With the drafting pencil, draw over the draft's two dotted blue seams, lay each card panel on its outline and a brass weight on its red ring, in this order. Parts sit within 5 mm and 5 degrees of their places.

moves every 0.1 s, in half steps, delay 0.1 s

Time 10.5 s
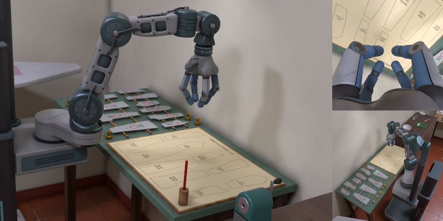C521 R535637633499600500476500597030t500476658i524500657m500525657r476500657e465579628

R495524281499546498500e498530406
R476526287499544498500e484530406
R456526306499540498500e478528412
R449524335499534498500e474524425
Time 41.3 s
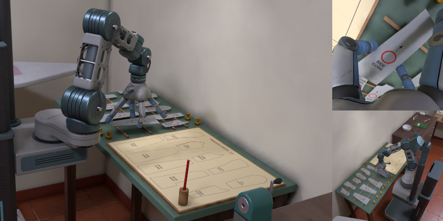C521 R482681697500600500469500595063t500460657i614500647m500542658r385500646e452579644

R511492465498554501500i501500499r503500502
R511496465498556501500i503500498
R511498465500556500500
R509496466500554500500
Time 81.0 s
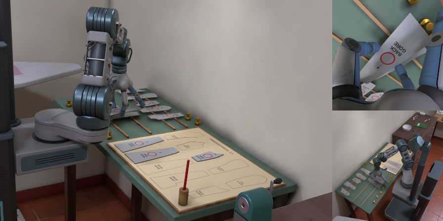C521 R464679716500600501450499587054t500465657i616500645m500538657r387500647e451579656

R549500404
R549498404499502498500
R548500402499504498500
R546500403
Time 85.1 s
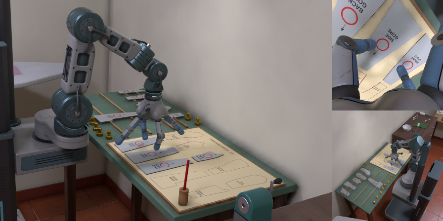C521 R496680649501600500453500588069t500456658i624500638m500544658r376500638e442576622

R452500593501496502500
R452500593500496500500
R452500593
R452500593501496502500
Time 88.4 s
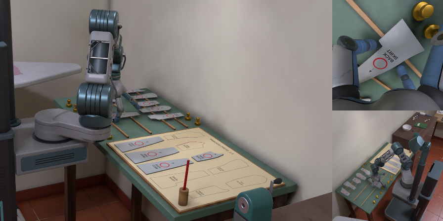C521 R456690728500600500446500584065t500458658i624500638m500542658r376500638e451583668

Rt500505500m500495500
Rt500505500m500495500
Rt500505500m500495500
Rt500501500m500499500
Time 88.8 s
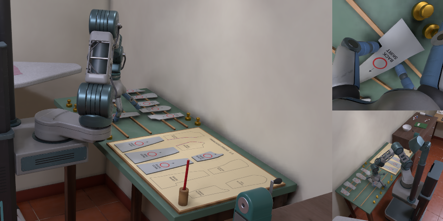C521 R456690728500600500446500584054t500464658i624500638m500537658r376500638e451583668

Rt500503499i499500501m500495498r502500502
R500498500i496500503m500494498r504500504
R500486500t500504499i495500504m500493498r505500505
R500472500i495500504r507500505
R503464494i493500505r504500503
R509462482r503500502
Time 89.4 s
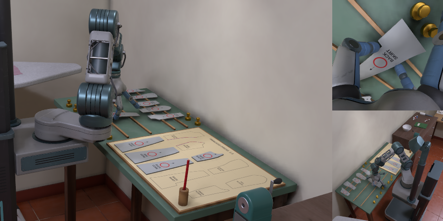C521 R456687728500600500446500584053t500464658i620500642m500536657r381500643e451582667

R521470457i495500504r505500504
R531480434
R540490418i497500502
R544494409
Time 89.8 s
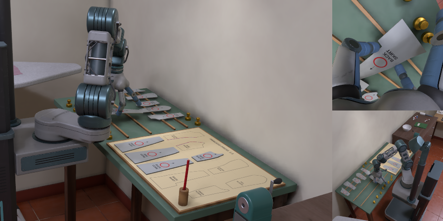C521 R460680719500600500446500584053t500464658i614500646m500536657r386500647e451579657

R545498406
R545500406
R545500406
R547500405
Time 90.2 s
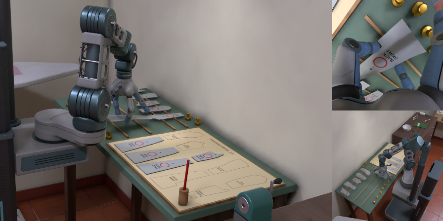C521 R469679699500600501446499584053t500464658i611500648m500536657r388500648e449576641

R547500405
R545500406
R545500406
R545500406
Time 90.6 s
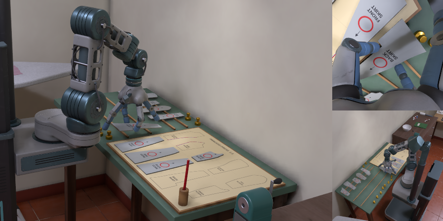C521 R480679678500600501446499584053t500464658i611500648m500536657r388500648e444575629

R545500406
R545498406
R545498406
R547500405
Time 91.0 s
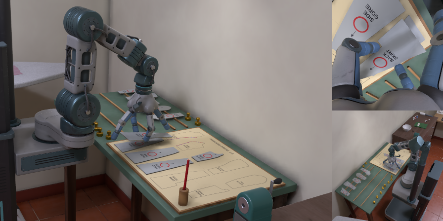C521 R489679658500600501446499584053t500464658i611500648m500536657r388500648e440575622

R547500405
R546500408
R545500406e517510480
R545500406
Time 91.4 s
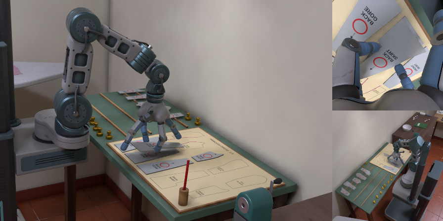C521 R499679637499600501446499584053t500464658i611500648m500536657r388500648e441576620

R545500406
R549502409
R545506410
R540512413
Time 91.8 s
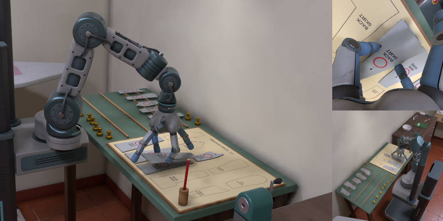C521 R510680617499600501446499584053t500464658i611500648m500536657r388500648e447578615

R534520432
R525528453
R514530475
R504524491
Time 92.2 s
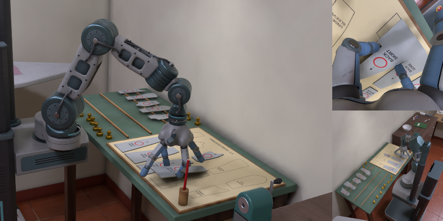C521 R517684602499600501446499584053t500464658i611500648m500536657r388500648e456582610

R500514500
hold
hold
hold
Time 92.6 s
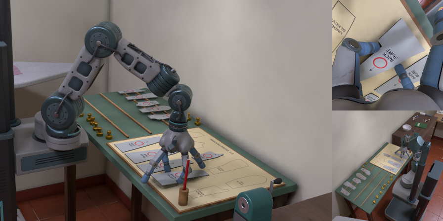C521 R517687600500600500446500584053t500464658i611500648m500536657r388500648e457583609

Rt500502499m500497499
Rt500500499m500499500
Rt500498500m500502500
Rt500496500m500504500
hold
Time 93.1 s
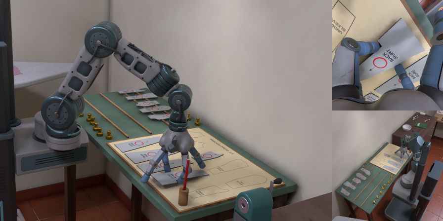C521 R517687600500600500446500584056t500463657i611500648m500538658r388500648e457583610

Rt500497500i503500498m500502500r497500498
Ri508500495r493500494
Ri508500494r491500493
R501492502i508500493r492500493
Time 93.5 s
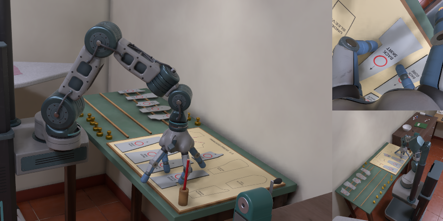C521 R517687600500600500446500584062t500460657i614500646m500540658r386500646e457583610

R500480504i505500495r494500495
R494472519i504500496
R489470544r498500498
R483478570t500501500m500498500
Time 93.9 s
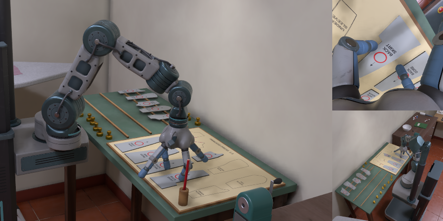C521 R517684602500600500446500584062t500459658i622500640m500540658r377500640e455582610

R478486591t500504499i497500503m500494499r501500501
R475492602t500501500i501500500m500498500r499500499
R475496606t500503499i497500502m500495499r503500502
R475500606t500503500i502500498m500499500r499500499
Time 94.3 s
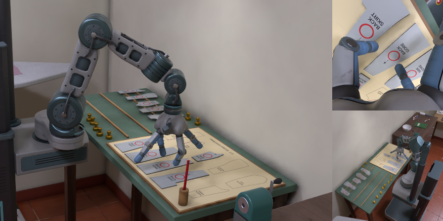C521 R512680623500600500446501584056t500462657i623500639m500537657r377500639e449578619

R474500604t500502500i499500500m500496499r501500500
R474500604t500502501i502500498m500500501r498500498
R474500604t500501500i499500501m500496499r501500501
R475500606501502502500t500499500i502500499m500501500r498500499
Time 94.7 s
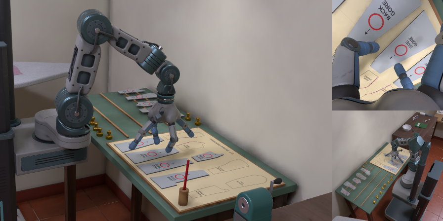C521 R506680646500600500446501584051t500464657i623500639m500534657r377500639e449577625

R475500606t500501500m500501500e514506531
R475500603t500500501
R475500602502500499500t500501500
R475500606
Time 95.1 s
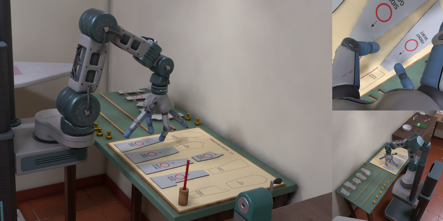C521 R501680666500600499447501585051t500465657i624500638m500535657r376500638e451577631

R475500606
R474500604
R475500603
R474500604501502502500
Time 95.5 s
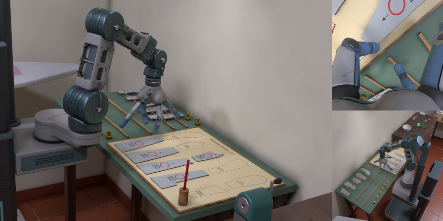C521 R496680689500600500447501585051t500465657i624500638m500535657r376500638e456578641

R475500606
R475500606
R475500603
R475500603e512522570
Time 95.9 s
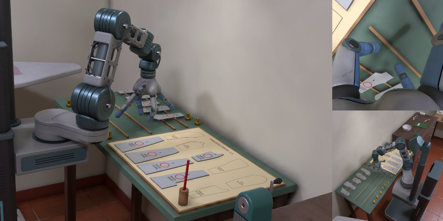C521 R490680712500600499448500586051t500465657i624500638m500535657r376500638e460580656

R474500604502500499500e509524572
R474500604e507524578
R474500604e505524579
R476502605
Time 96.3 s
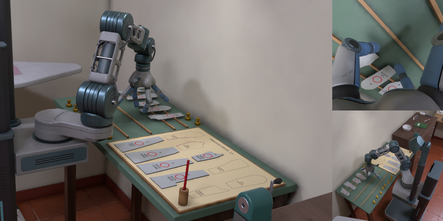C521 R484680737500600500448500586051t500465657i624500638m500535657r376500638e463586677

R475500603502502499500
R474500604
R475500606
R475500606
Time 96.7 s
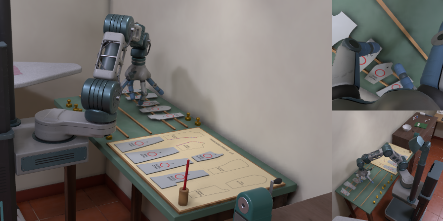C521 R479680757500600500449500586051t500465657i624500638m500535657r376500638e463591691

R474500604
R475500603
R475500603502502499500
R475502603e482550591
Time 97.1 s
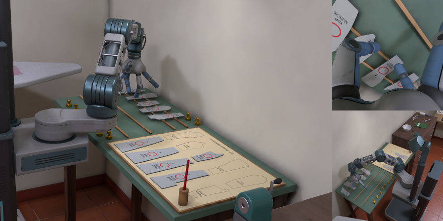C521 R473680780500600500449500586051t500465657i624500638m500535657r376500638e461599711

R475502602e480556590
R478500591
R480500578
R485500558
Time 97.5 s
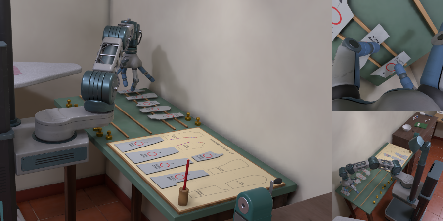C521 R468680801500600500450500587051t500465657i624500638m500535657r376500638e457610731

R491500539
R496498522
R498500510500500500500
hold
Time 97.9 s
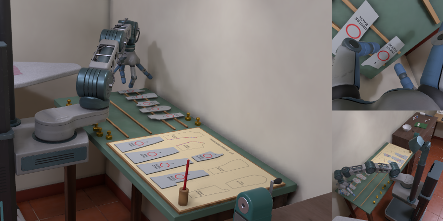C521 R466680811500600500450500587051t500465657i624500638m500535657r376500638e453615740

hold
hold
R500512500
R498526501
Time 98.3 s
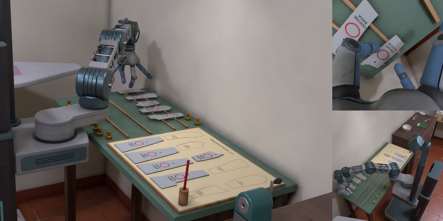C521 R466680811500600500450500587051t500465657i624500638m500535657r376500638e453615740

R498534501
R500536500
R500530500
R500520500
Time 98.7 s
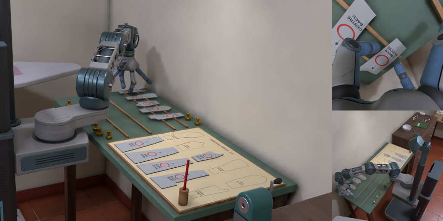C521 R466688811500600500450500587051t500465657i624500638m500535657r376500638e453617741

hold
hold
R502500499
Rt500504500m500496500
hold
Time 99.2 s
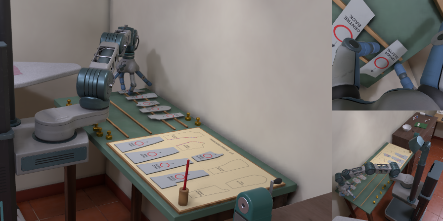C521 R466689811500600500450500587051t500465657i624500638m500535657r376500638e453618741

Rt500504500
Rt500504500m500496500
Rt500504500m500496500
Rt500504500m500496500
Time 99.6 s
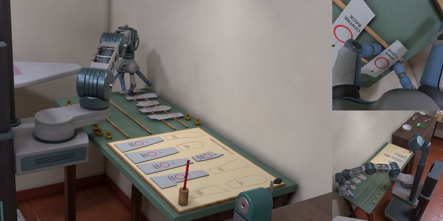C521 R466690811500600500450500587042t500470657i624500638m500531657r376500638e453618741

Rt500504500m500496500
Rt500501499m500498499
Rt500502499i497500503m500496498r503500503
Rt500503499i495500504m500494498r505500504
R500492500t500504499i495500505r505500505
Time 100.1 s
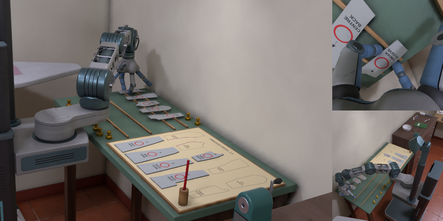C521 R466690811500600500450500587037t500472657i623500639m500528657r377500639e453618740

R500478500i495500504m500495499r505500504
R502466487i494500505r506500505
R509460466i496500503r504500503
R520462440i496500503r504500503
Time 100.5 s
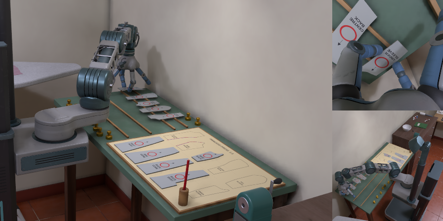C521 R466683808500600500450500587037t500473657i616500645m500528658r384500645e454614737

R527472418e528450420
R530484403i498500502r503500502e530454407
R532492397
R532498397
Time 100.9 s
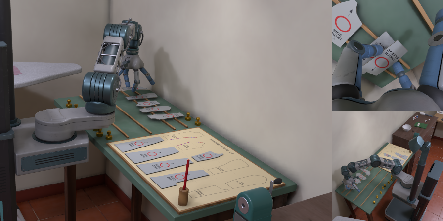C521 R472679791500600501450500587037t500473657i614500647m500528658r387500647e459606723

R530500398i502500498r502500501
R532500397i504500497
R533498399
R533498399
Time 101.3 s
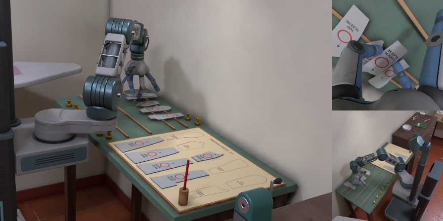C521 R479680769500600501450500587037t500473657i615500646m500528658r389500648e463596703

R532500397
R532500397
R533498399e503480415
R531498400
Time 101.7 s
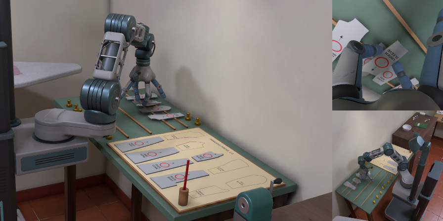C521 R486679747500600501450500587037t500473657i617500644m500528658r389500648e464589685

R532500397
R533502399
R533500399
R532498397
